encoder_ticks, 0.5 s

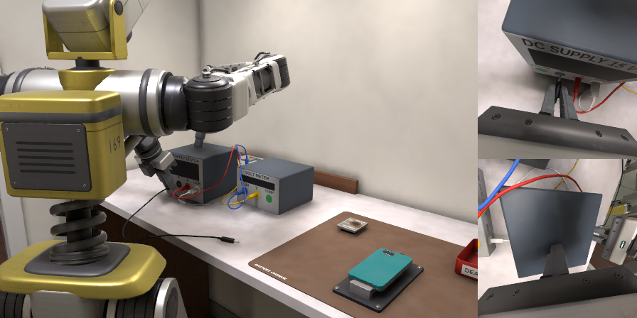R joints 99 24 -103 69 -62 86 -31, 500 -102 154, -22 20 -96, -93 26 27, 0. L joints 92 16 -113 115 -130 61 83, 397 -36 53, 43 -26 -87, -53 -85 0, 11. Torso joints 384. Base. Camera -692 -365 435, 96 11 -26, 11 -99 0
3174,2325,879,2838,1344,3028,1697,0,3099,2225,758,3362,566,2745,2995,11,384,0,0,2048

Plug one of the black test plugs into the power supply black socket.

3154,2321,872,2833,1343,3016,1691,0,3096,2211,765,3317,589,2728,2963,0,382,0,0,2048
